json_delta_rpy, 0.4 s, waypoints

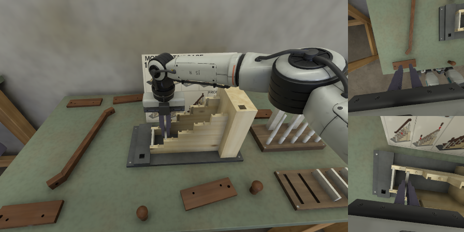R 555 -8 796, 0 0 -100, -2 -100 0, 7. L 389 379 953, 0 0 -100, 0 -100 0, 22. Base. Head -5 42. Camera 153 -7 1236, 74 -6 -67, -8 -100 0

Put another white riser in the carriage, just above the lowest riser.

{"right": {"position": {"x": 0.0, "y": 0.0, "z": -1.7}, "grip": 0.20}}
